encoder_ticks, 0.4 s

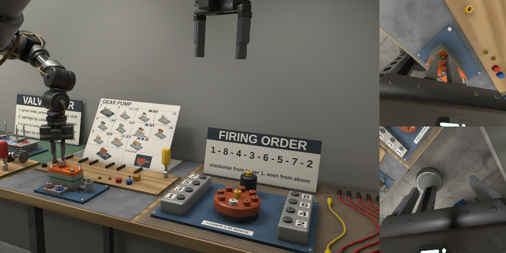R joints -30 147 39 90 -82 46 128, 498 -390 487, 0 0 -100, 0 -100 0, 110. L joints 95 46 -123 128 -64 -15 -125, 380 308 96, 0 0 -100, 92 -38 0, 17. Torso joints 866. Camera 36 -891 484, 60 77 -22, 79 -61 3
1702,3715,2496,3077,1114,2571,3506,110,3124,2573,651,3504,1316,1877,625,17,866

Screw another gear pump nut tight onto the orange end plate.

1700,3712,2499,3080,1114,2568,3508,110,3110,2578,670,3500,1304,1876,1240,17,867
